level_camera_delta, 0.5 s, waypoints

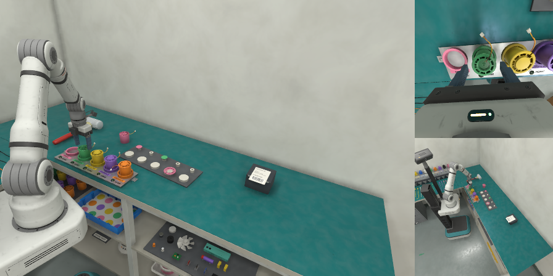R -584 718 1142, 0 100 0, 90 0 -44, 74. Base. Camera 807, 3 48 87, 100 -7 0

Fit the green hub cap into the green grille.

R574469504500500500471 B500500500
